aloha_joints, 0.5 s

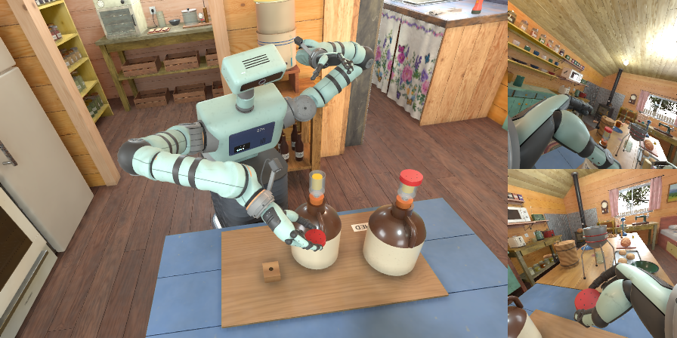R joints 132 67 -97 88 -109 37 -84, 747 -103 213, 29 75 -59, 93 -36 0, 24, tips 13 14 104, 13 63 105, 5 37 53. L joints 51 116 46 144 -128 93 -62, 398 177 395, 73 -64 -25, -69 -66 -29, 81, tips 13 10 103, 18 -89 104, 3 -89 105. Torso joints 68. Camera 1067 -333 693, -75 27 -60, 41 91 -10
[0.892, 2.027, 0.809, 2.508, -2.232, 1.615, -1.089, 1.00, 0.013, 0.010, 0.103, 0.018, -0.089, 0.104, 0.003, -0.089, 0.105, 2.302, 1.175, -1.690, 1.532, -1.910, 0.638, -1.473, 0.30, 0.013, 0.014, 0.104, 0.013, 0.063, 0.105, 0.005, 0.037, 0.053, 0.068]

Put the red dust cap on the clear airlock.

[0.892, 2.027, 0.810, 2.506, -2.230, 1.615, -1.091, 1.00, 0.013, 0.010, 0.103, 0.018, -0.089, 0.104, 0.003, -0.089, 0.105, 2.637, 1.089, -1.767, 1.619, -2.127, 1.108, -1.184, 0.12, 0.014, 0.027, 0.102, 0.015, 0.051, 0.102, 0.005, 0.037, 0.053, 0.067]
